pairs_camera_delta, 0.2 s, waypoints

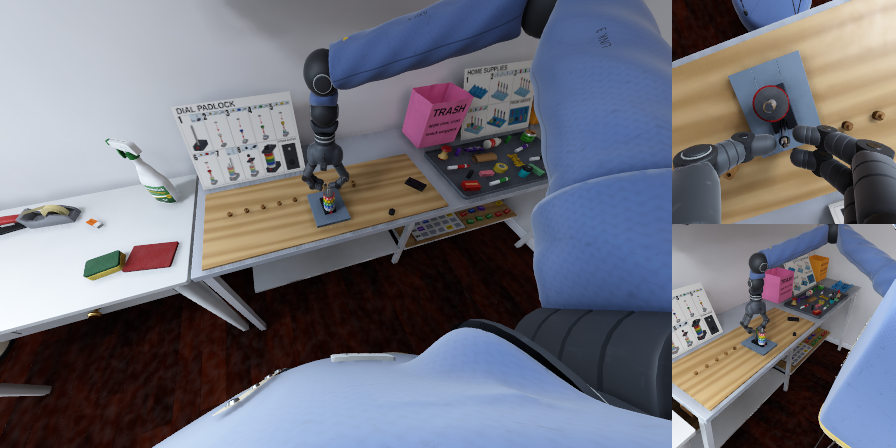R -36 -131 796, -2 63 77, -100 -8 4, 17, tips 0 -20 159, 15 19 160, -15 19 160. Base. Camera 637, 0 -61 -79

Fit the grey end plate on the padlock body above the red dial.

position x=+1 y=-25 z=-32 grip=+24 thumb thumb_x=+0 thumb_y=-13 thumb_z=+0 index index_x=+0 index_y=+13 index_z=+0 middle middle_x=+0 middle_y=+13 middle_z=+0 | base forward=+0 left=+0 turn_left=+0.0
